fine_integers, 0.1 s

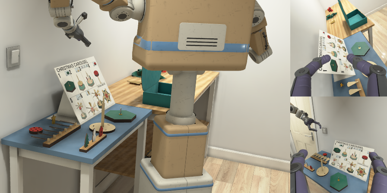R 400 -111 1253, 12 99 -7, 99 -12 -2, 126, tips 0 -74 146, 0 74 147. L 268 381 1220, 73 -47 -50, -67 -63 -39, 33, tips 0 25 146, 0 -25 146. Base. Camera -1459 659 1467, 91 -31 -27, -30 -95 7
39976,-11086,125261,-13615,-11829,-12448,12610,0,-7438,14612,0,7362,14674,26756,38095,122003,23224,-13278,15519,3336,0,2545,14561,0,-2451,14635,0,0,0

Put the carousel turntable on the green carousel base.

39969,-11147,125257,-13607,-11829,-12459,12610,0,-7436,14613,0,7360,14675,26579,37544,120199,23430,-13109,14991,3359,0,2569,14567,0,-2486,14643,-5,13,-4
